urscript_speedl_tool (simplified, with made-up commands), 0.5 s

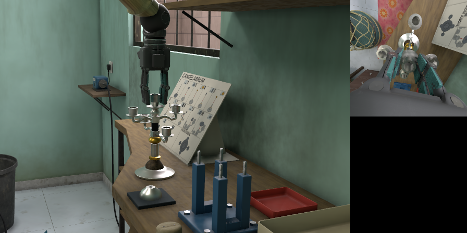R -58 201 1269, 0 100 -1, 96 0 30, 38. Camera 1259, 0 20 98, 100 -1 0

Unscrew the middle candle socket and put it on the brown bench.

speedl(in_tool([0.000, 0.001, 0.000, 0.00, 0.00, 0.01]), a=5)
rq_move(209)
